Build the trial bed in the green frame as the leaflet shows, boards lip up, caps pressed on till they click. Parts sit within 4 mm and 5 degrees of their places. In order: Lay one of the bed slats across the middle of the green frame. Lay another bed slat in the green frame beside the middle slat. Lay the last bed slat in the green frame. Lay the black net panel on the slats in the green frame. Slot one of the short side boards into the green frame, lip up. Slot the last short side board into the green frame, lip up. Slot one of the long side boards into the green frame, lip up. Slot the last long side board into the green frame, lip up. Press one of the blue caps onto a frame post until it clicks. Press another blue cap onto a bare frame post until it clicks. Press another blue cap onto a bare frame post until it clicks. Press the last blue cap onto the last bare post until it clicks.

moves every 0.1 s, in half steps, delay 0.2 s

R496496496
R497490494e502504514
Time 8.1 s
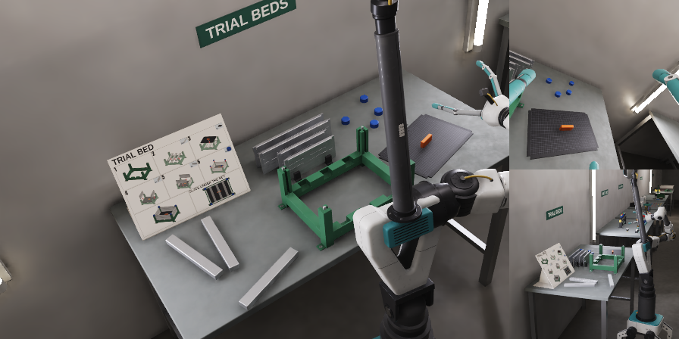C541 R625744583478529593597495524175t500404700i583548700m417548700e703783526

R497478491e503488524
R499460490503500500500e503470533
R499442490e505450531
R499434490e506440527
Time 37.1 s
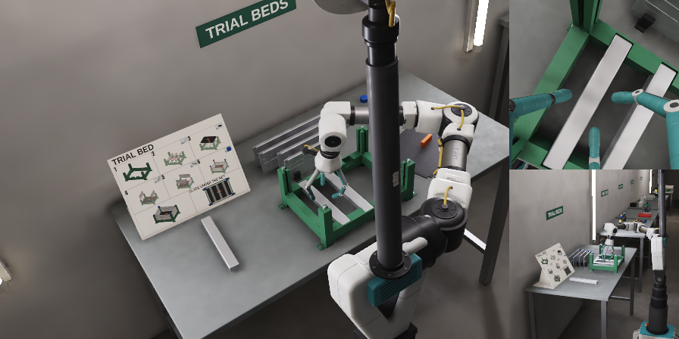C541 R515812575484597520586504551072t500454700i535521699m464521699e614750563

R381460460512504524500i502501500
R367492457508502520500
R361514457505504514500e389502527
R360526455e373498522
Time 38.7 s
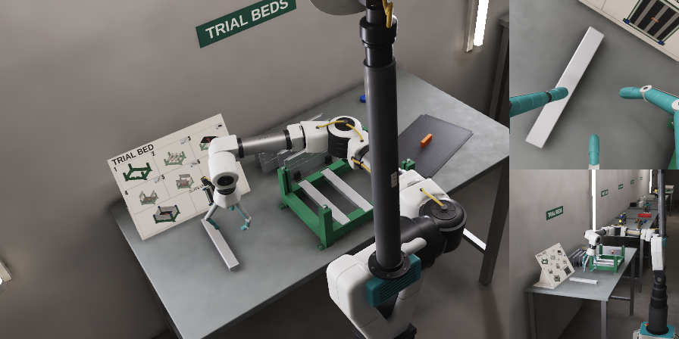C541 R435820553494597524591495542081t500453700i540524699m460523699e526749553

R472524490499502490500
hold
hold
hold
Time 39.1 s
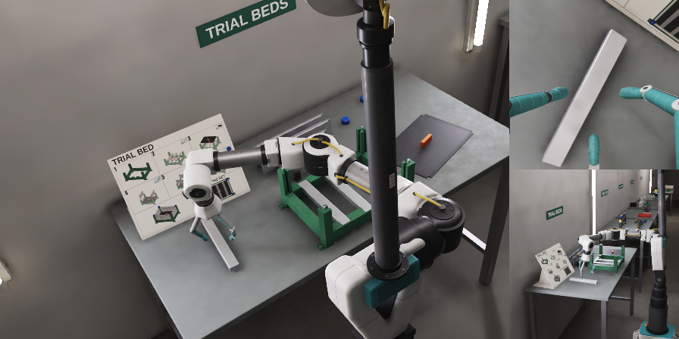C541 R428826551503597523591488540081t500453700i540524699m460523699e515752545

hold
R500522500500498500500t500503500i498498500m502499500
R499544501500496500500t500508500i493495500m507496500
R499564501t500512500i490494500m510494500
R500566500t500512500i490494500m510494500
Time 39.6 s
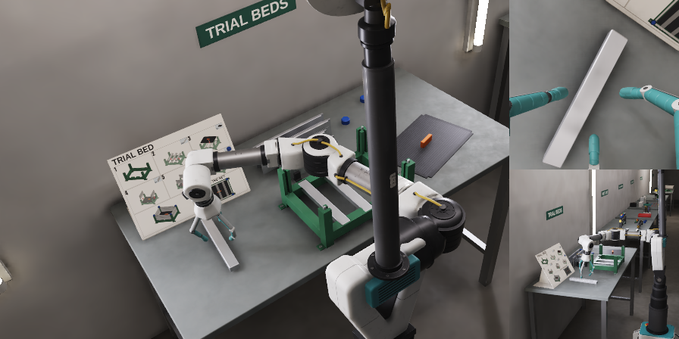C541 R428827551502597523591488541078t500454700i539523699m461523699e515753545

R500548497t500512500i490494500m510494500
Rt500512500i490494500m510494500
R500510497t500503499i497498499m503498499
Rt500505498i494496498m505496498
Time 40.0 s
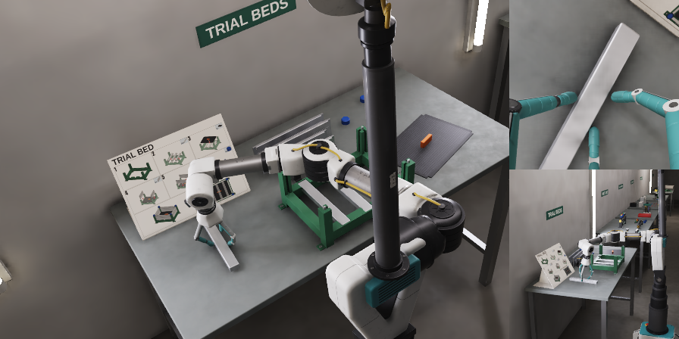C541 R428837551502597523590488542048t500470700i526515699m473515699e515758545

Rt500509497i489492497m509493497
Rt500510498i489492497m510493498
Rt500512497i490491497m510492497
Rt500513497i494491498m506492498
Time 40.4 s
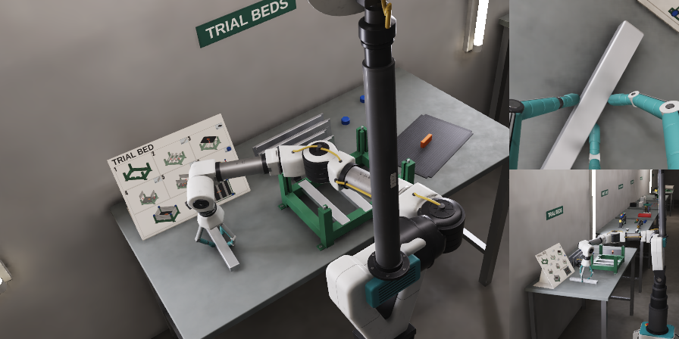C541 R428837551502597523590488542041t500472699i521515698m478514698e515758545

R500494497t500512498i495490498m504492498
R500468497t500511498m504491499
R503436497
R508398500i492493497m508493497
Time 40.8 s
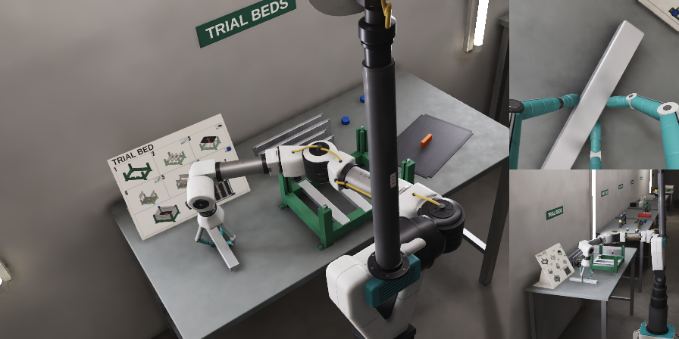C541 R428837551502597523590488542038t500471699i520514698m481514698e515758545

R520372504500498500500
R535358511
R553356516t500512497i494492498m505494498
R574366527500498500500
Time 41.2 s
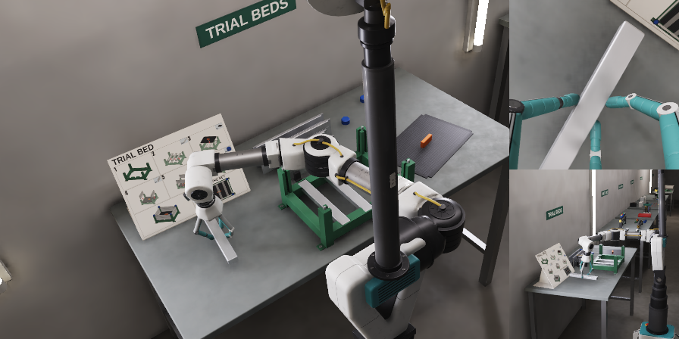C541 R430823552502597523590488542036t500471699i518514698m483513697e518749547

R591378530
R609398538500496500500i495492498m504493499
R622414543
R631432547500498500500
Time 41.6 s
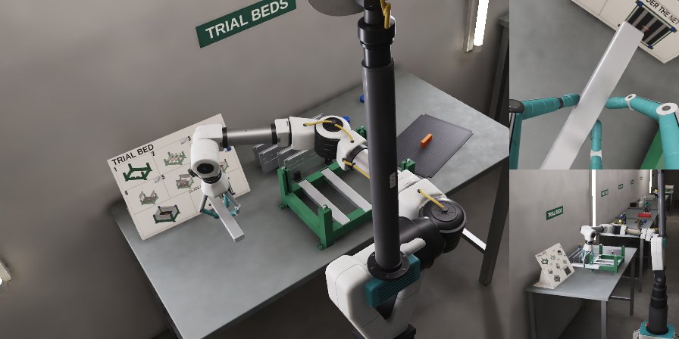C541 R441803556501597523589489543036t500471699i518514698m483513697e530739554

R638448549499498501500i496491498m504492498
R643462550
R645474551
R645484551499498499500
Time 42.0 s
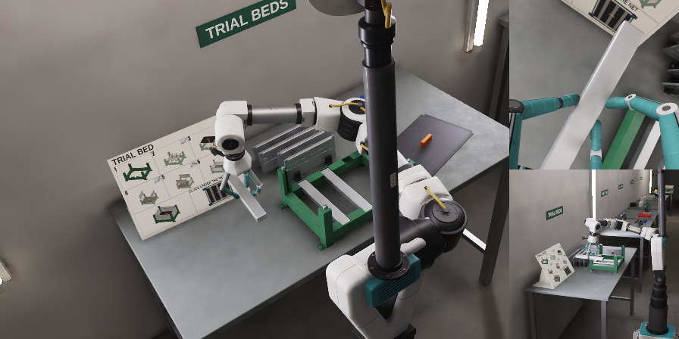C541 R460793564499597523589490545036t500471699i518513698m483513698e551735562

R645488551499498499500i496491498m503491498
R645490551
R647492552500498500500
R647492552500498500500
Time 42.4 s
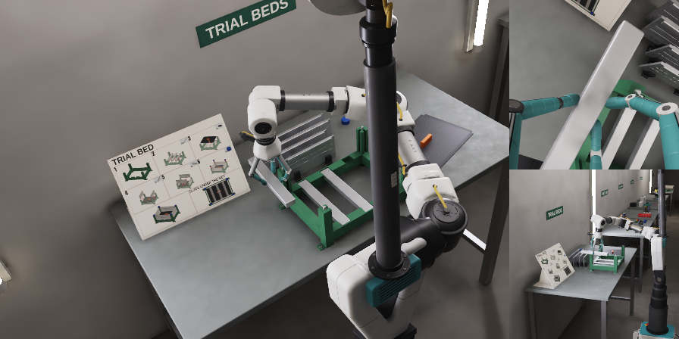C541 R483790572499597522588490546036t500471699i518513698m483513698e573736567

R647492552
R647494552499498499500i497490498m503492498
R645496551499498499500
R645502551
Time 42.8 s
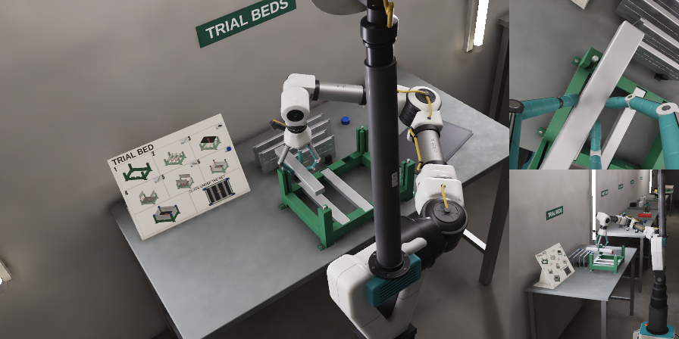C541 R505790580498597522588491547036t500471699i518513698m482513698e596739566

R644510552500498500500
R643522550500498500500i493494498m505494498e638528451
R640534550500496500500
R634552547
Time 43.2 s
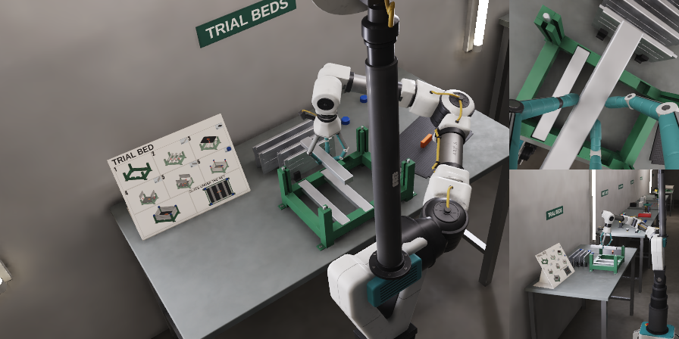C541 R528791588498598522587491548036t500471699i518513698m483513698e617743561

R623572544
R605596536499498501500i495492498m505493498
R581614528499498501500
R555616518
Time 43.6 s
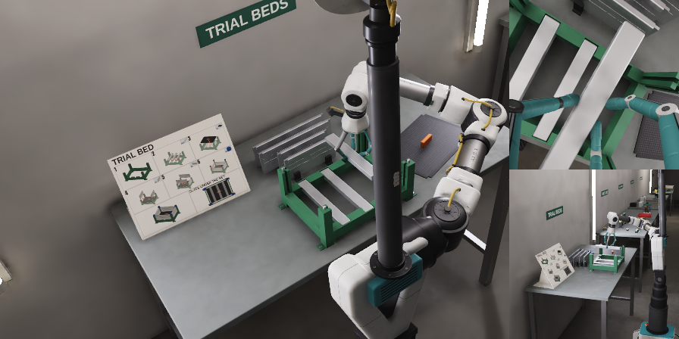C541 R548799596497598521587492549035t500471699i517514698m483513698e634749552

R532606508500498500500
R515574502
hold
Ri496491498
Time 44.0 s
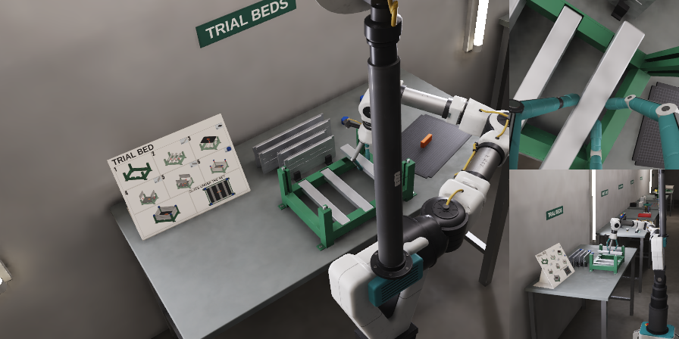C541 R557817599496598521586493550035t500471699i517514698m483513698e640754548

hold
hold
hold
R500494500505500509500
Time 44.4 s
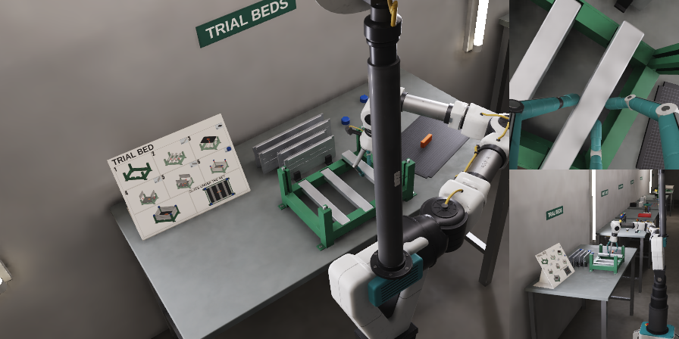C541 R557820599496598521586493551035t500471699i517513698m483513698e641755547

R501492501509500513500
R503502503511500515500
R503514497
R503520492
R505518485
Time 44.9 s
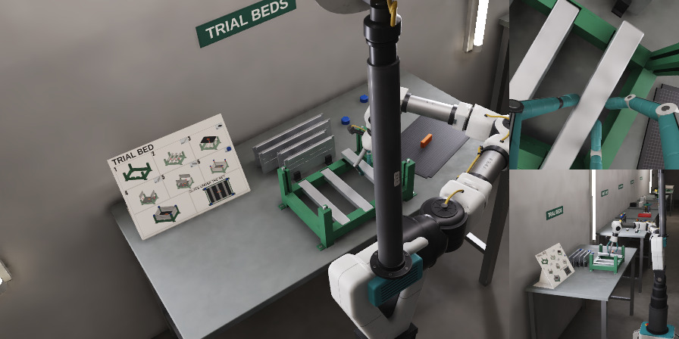C541 R557820600491596525586495550035t500471699i517513698m483513698e645755544

R506514486496500498500
R502516493489500494500
R497524500488500492500
R494532503489498494500
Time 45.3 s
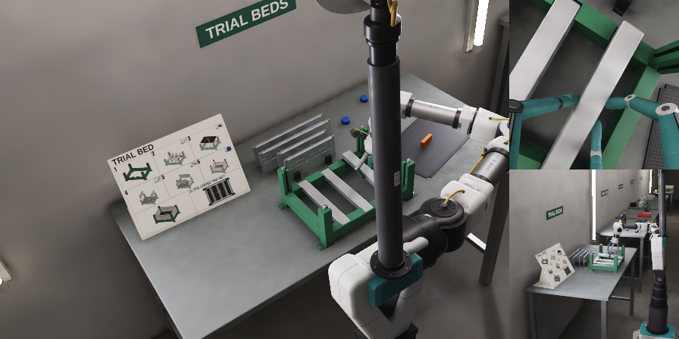C541 R558823599490596525586496550035t500471699i517513698m484513697e645756543

R496524501i494494497m504494498
R497514500
R499504499499500499500
Ri496493498m505493498
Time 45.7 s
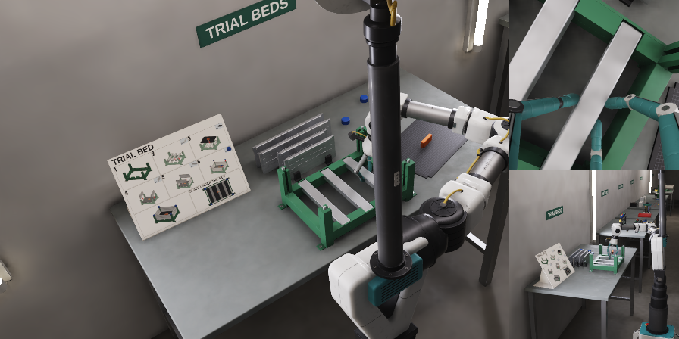C541 R558828599492598519586497551035t500471699i517513697m484513697e643757546

hold
hold
R500496497t500509498i497494499m503495499
Rt500503500i499498500m501498500
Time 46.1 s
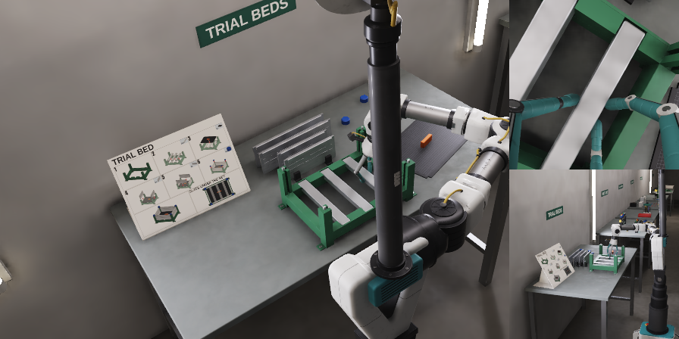C541 R558828599493598519586496551036t500470699i517514697m484514698e642757546

Rt500499500i501500500m499500500
R499490499t500499500i501501500m499500500
R499466499t500498500i502501500m498501500
R499432499t500498500i502501500m497501500
R497392497t500495499i507503500m493503500e497474503
R499364496t500495500i509503501m491503501e497466503
R499348496t500498500i509502501m491502501
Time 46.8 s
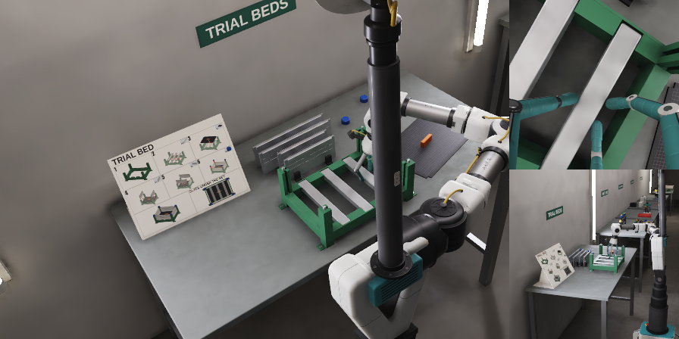C541 R558823599493598519586496551041t500468699i519515697m481515698e642755546

R499342496i506501502
R499354496m497500501
R499374496i502500501m498500501
R499414496
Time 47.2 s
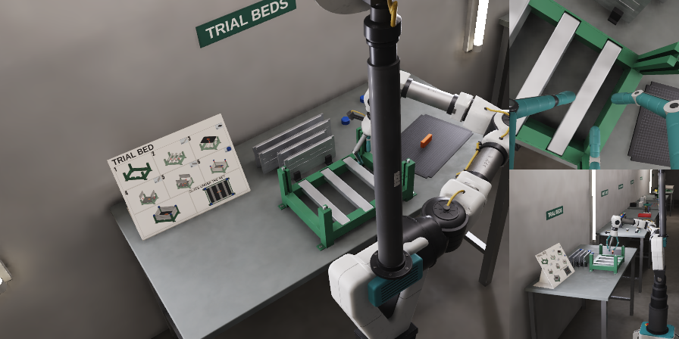C541 R558801599493598519586497551056t500464699i529518699m471517699e640749548

R499450496
hold
R500490497
hold
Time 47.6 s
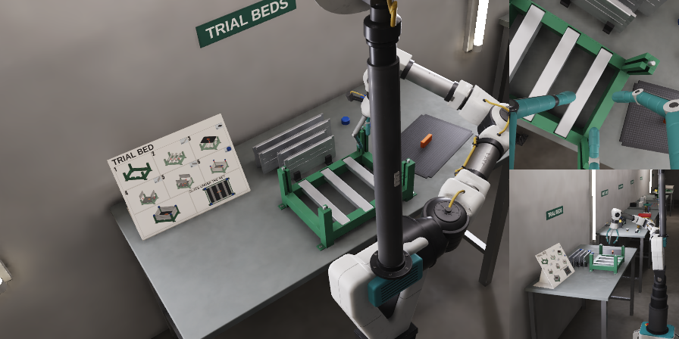C541 R558788599493598519586497551058t500464699i530518700m470517699e638747549

hold
hold
B501497501
B503490502
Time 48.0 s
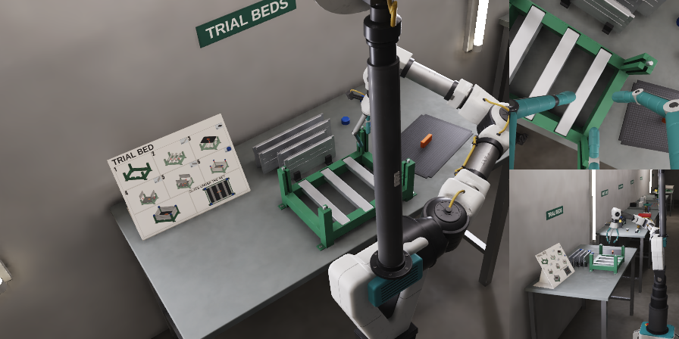C541 R558787599493598519586496551058t500464699i530518700m470517699e638747549

B505481504
B507472506
B509464507
B511457509
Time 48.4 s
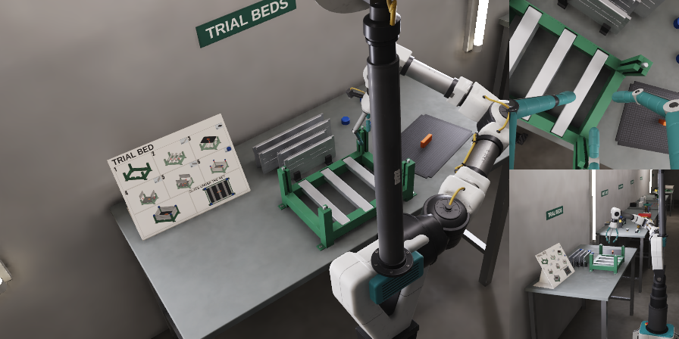C541 R560787604493598519585496552058t500464699i530518700m470517699e642747555

B513452510
B514447511
B516442512
B517438513
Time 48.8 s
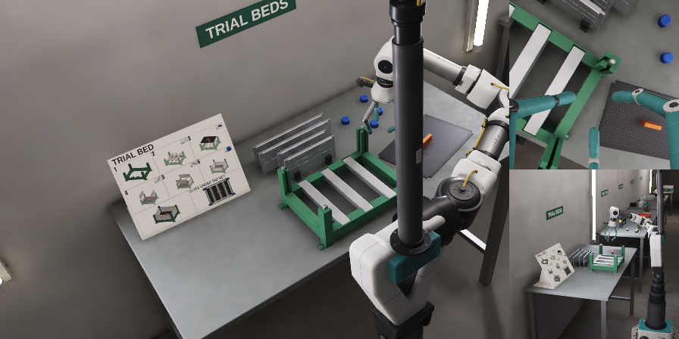C541 R570787619492598518584496554058t500464699i530518700m470517699e653747572

B518436514
B518434514
B518432514
B518432514
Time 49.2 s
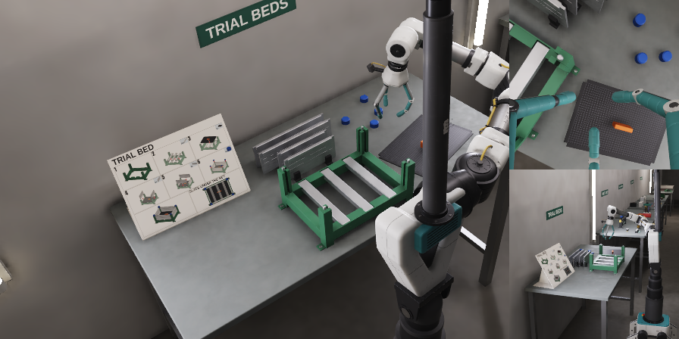C541 R582788640492598518582496557058t500464699i530518700m470517699e666747596

B518433514
B517436514
B516439513
B515443512
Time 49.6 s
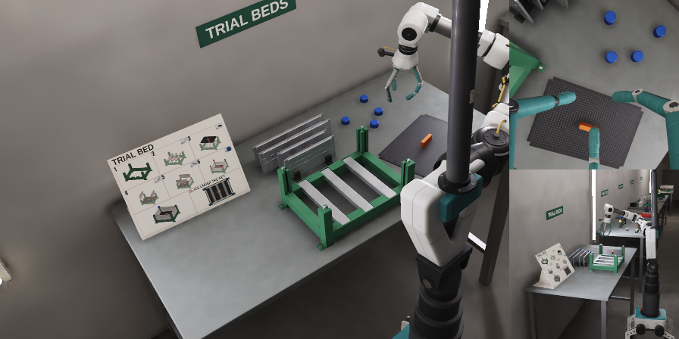C541 R594788662491598518580497561058t500464699i530518700m470517699e679747622

B514448511
B513453510
B511460508
B509467507
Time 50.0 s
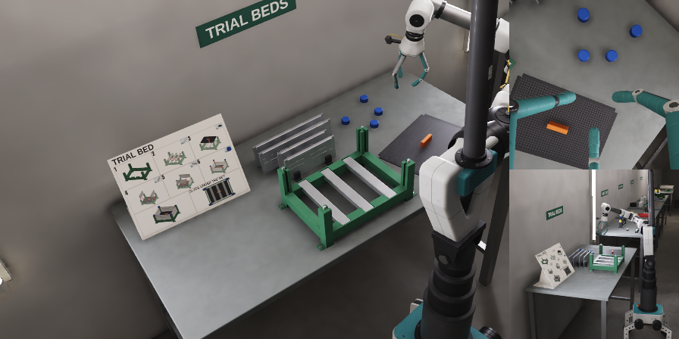C541 R602788680490598517578497563058t500464699i530518700m470517699e688747643

B506474506
B504482504
B502490502
hold
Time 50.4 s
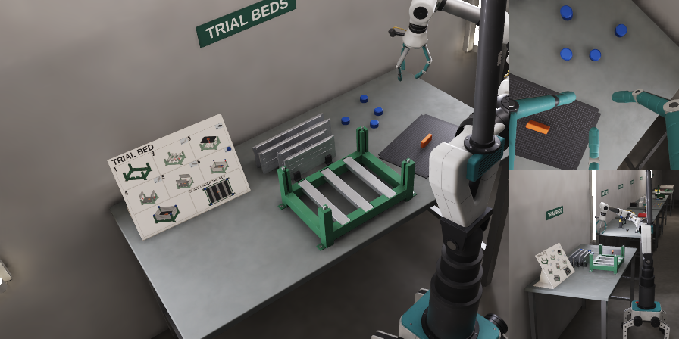C541 R607788690490598517576497564058t500464699i530518700m470517699e693746654

hold
hold
hold
hold
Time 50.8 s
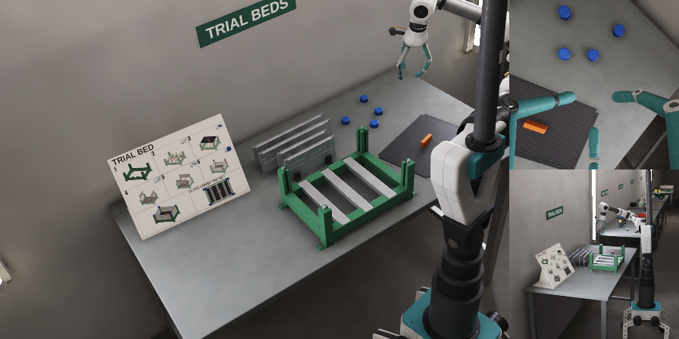C541 R606787690490598518576496565058t500464699i530518700m470517699e693746654

hold
hold
hold
hold
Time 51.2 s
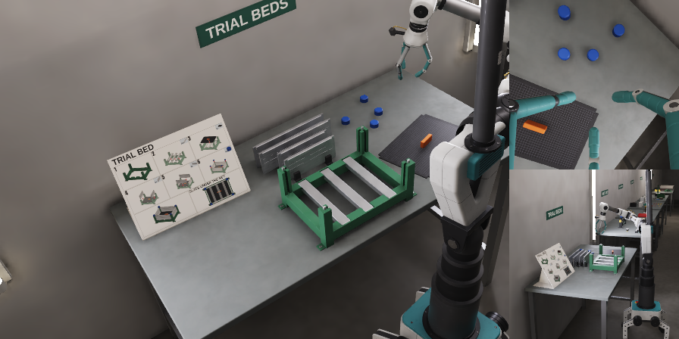C541 R607787690490598517576496565058t500464699i530518700m470517699e694747654

hold
R500480492504510502500t500501500i497498499m503499499
R502464485507520504500t500506499i492495498m508495498
R504458472510532507500t500501500i498498500m502499500
R507466461512538510500i503501501m497501501
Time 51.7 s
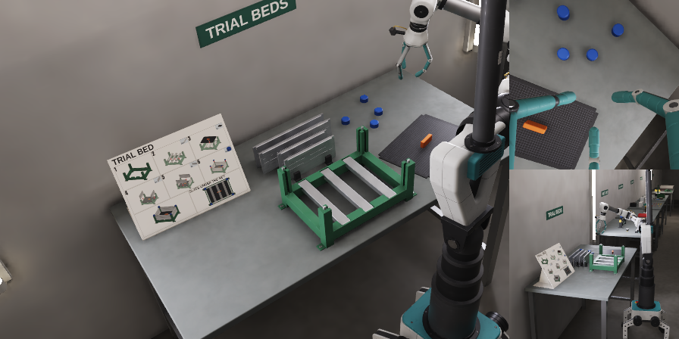C541 R607786690490598519579496562052t500466699i527516699m473516698e694746654

R510484449512544513500i505503501
R512498440512546516500
R514514433511546517500
R514524430509546519500
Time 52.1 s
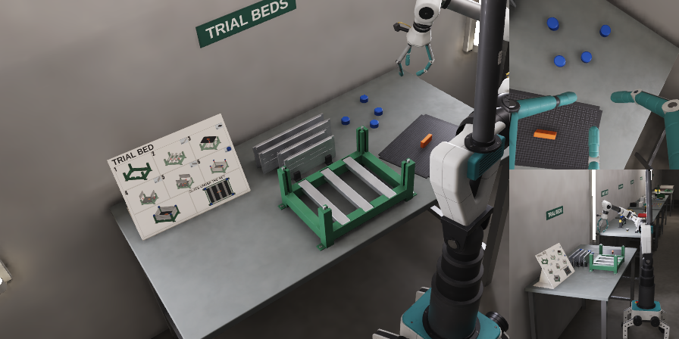C541 R608782684489596527590498543056t500466699i530517699m470517699e697746652

R515532428508546520500
R514536427506546519500
R514538424504548516500
R511538424502550514500
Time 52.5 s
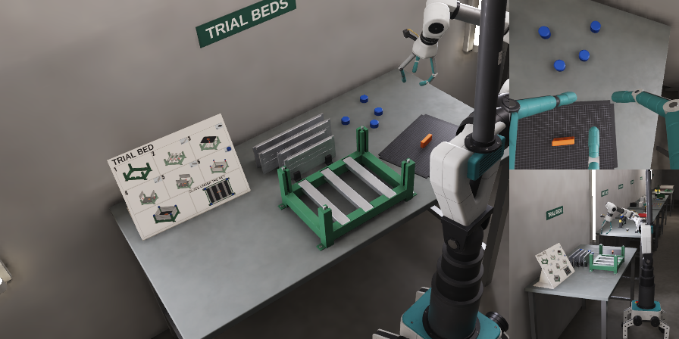C541 R610786674487593535598506520056t500466699i530517699m470517699e703748649

R511538424500550511500
R511538427497550508500
R511536427493550504500
R511538430493550501500e470496520
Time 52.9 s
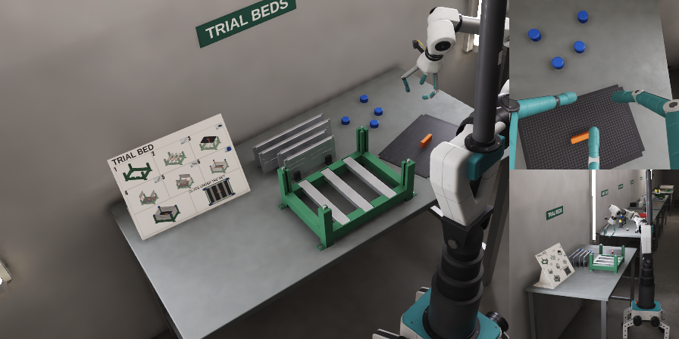C541 R612792663491592539599512495056t500466699i530517699m470517699e703748649

R508544432493552498500e461494525
R506552439493552496500
R505562446496552493500
R502574455496550490500
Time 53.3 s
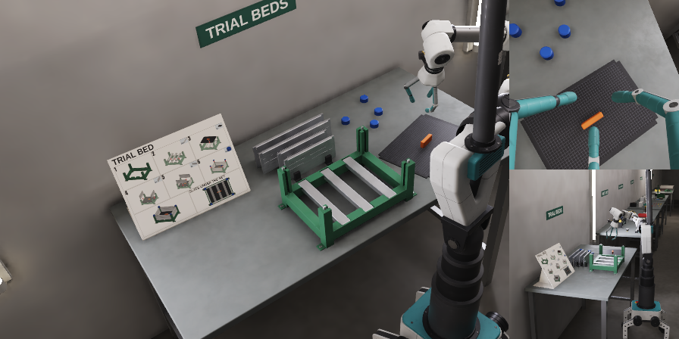C541 R614799653501593537594512468056t500466699i530517699m470517699e696748653

R500588462500550489500e431516531
R498596469502548487500e428514529
R498596477503544486500e430502524
R498586486505536487500e441492519
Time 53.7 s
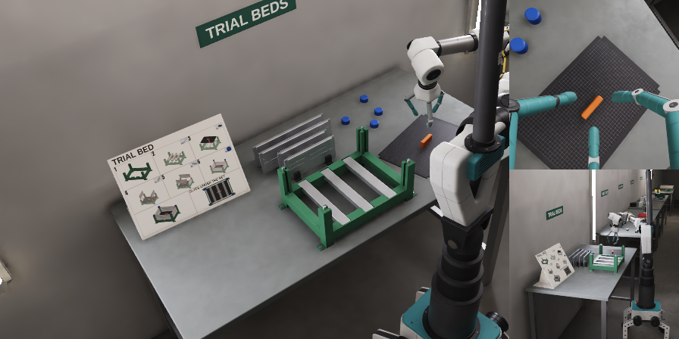C541 R615814647517593534581506442056t500466699i530517699m470517699e684749659

R499560493505524490500e459490511
hold
R502512496
hold
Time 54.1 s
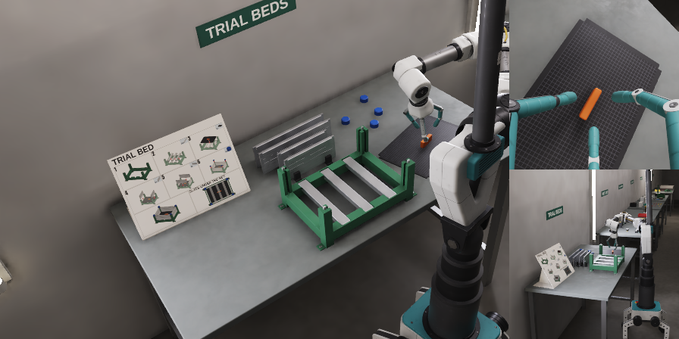C541 R616823646527591533573503432056t500466699i530517699m470517699e675748662

R500500497
hold
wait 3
R500498497
hold
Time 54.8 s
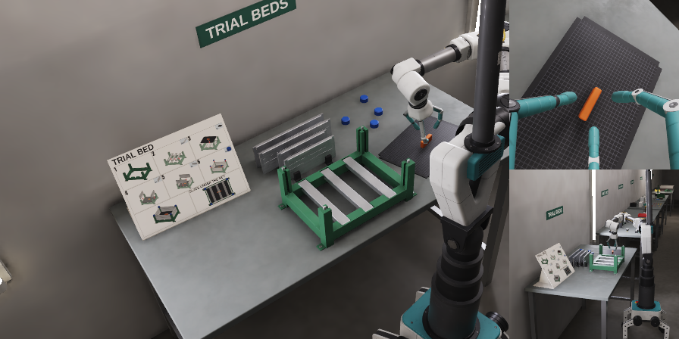C541 R616824646527591533573503432056t500466699i530517699m470517699e675748662

hold
R507520502501502501500t500505500i495497500m505498500
R512542508t500510500i490494500m510495500
R514562506t500511500i490494500m510494500
R508564503t500511500i490494500m510494500
R503548500t500500501i498499500m501499500
Rt500505499i492496498m507496498
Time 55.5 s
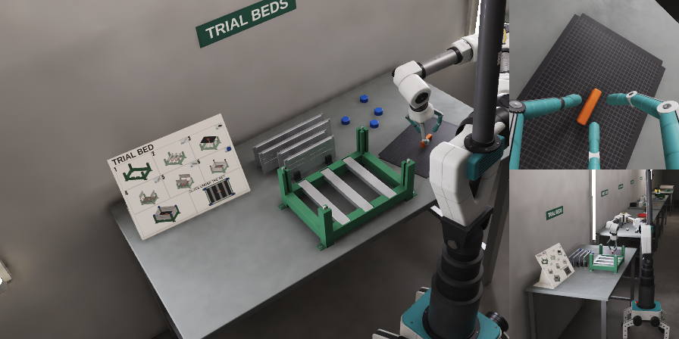C541 R618831647527591533572504431031t500478699i519511699m481511699e677751661

Rt500502500i498499500m502499500
Rt500505500i497498500m504498500
Rt500503501
R499498496t500505499i493496498m507496498
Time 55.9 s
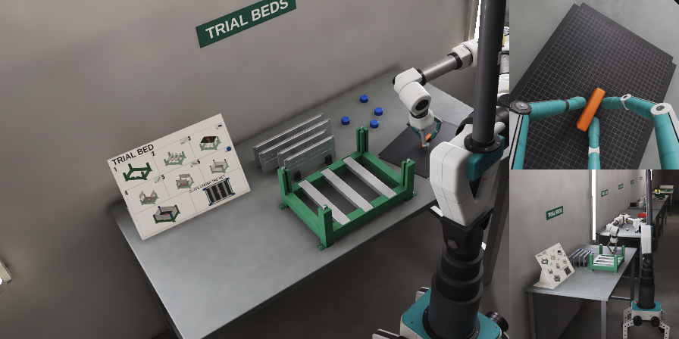C541 R618835647527591533572504431022t500482699i514509699m485509699e677753662

Rt500511496i485491495m515491495
Rt500516494i480488492m520488492
R500492497t500516494i485489493m514489493
R500466497497496500500t500518494i489488495m510488495
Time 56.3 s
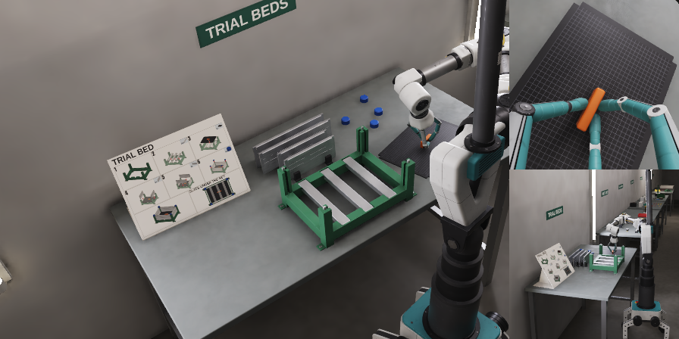C541 R618835647526591533572504431009t500485699i506506697m494507697e677753662

R500432497494490500500i490487495m509488495
R500394497490478498500t500516495i486489494m513489494e543454485
R501364499486468497500
R501346499482462495500
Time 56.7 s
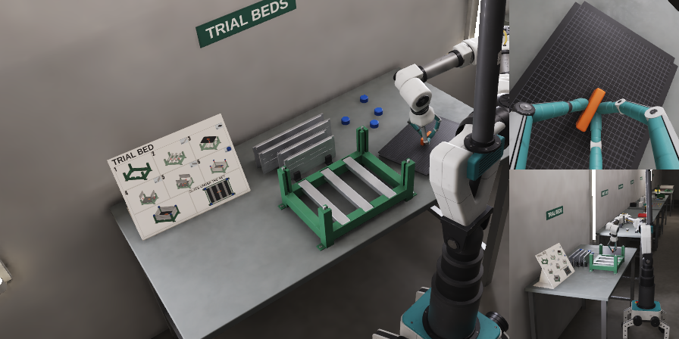C541 R618828647525592532575502434008t500485699i505506697m495506697e679750661

R501340499482458495500
R503338497480456496500e545450475
R500340494482454498500e538434470
R493350490482454498500e528432474
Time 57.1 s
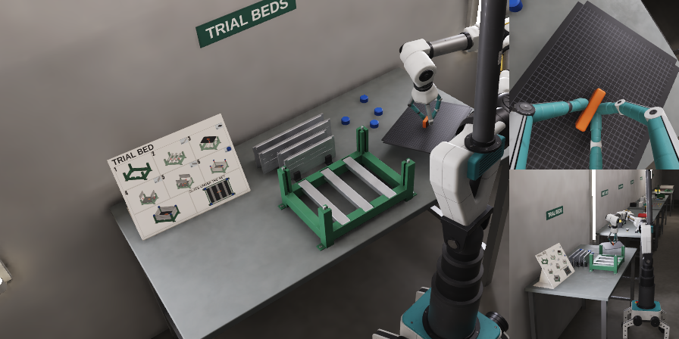C541 R618805647521594528587495451008t500485699i504507697m495506697e685742658

R485364484482452498500i488488493e516430477
R474386478482450498500e502438482
R464406470483448499500e492448488
R456428464483448499500e480462496
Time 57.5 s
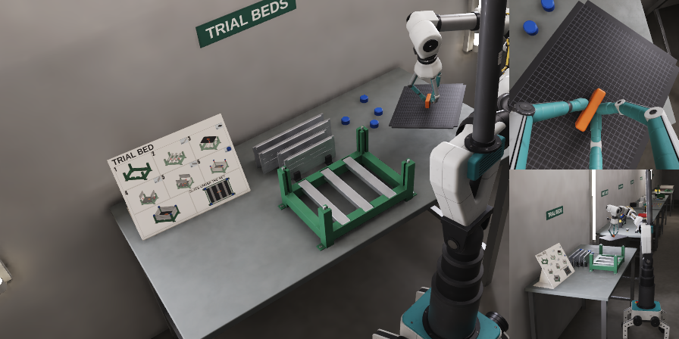C541 R616784646515596522596491475008t500485699i504506697m495506697e688731654

R449444460484448501500e473474503
R445460456484448501500e466476504
R439470453486448502500e463480507
R437480450487448504500
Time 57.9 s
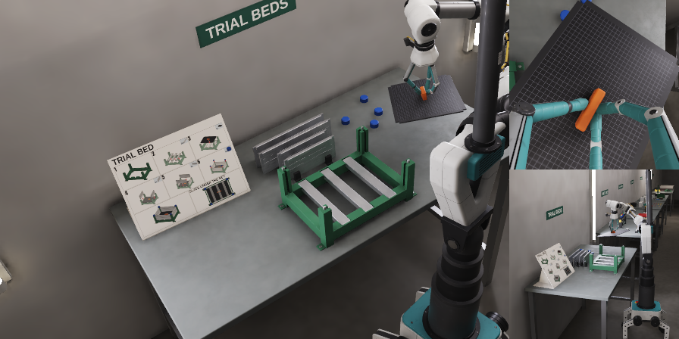C541 R608775640509598517599490504008t500485699i504506697m495506697e683725654

R434488447487448504500
R431492447488448505500
R430494445488448505500
R428496444488448508500
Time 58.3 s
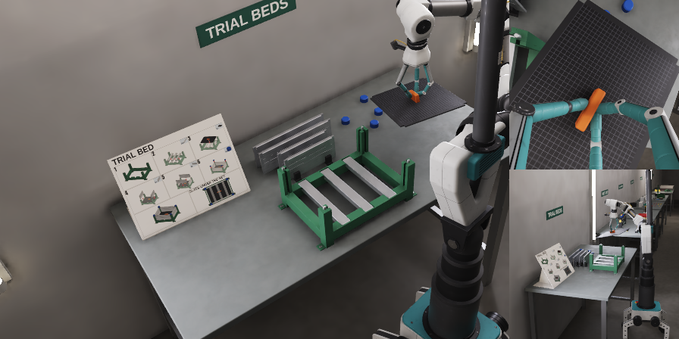C541 R598773633504599512595493531008t500485699i504506697m495506697e675721656

R430496442488448508500
R431498444490448510500e453500508
R430496445491448508500e453498508
R430496445493446510500i489487493
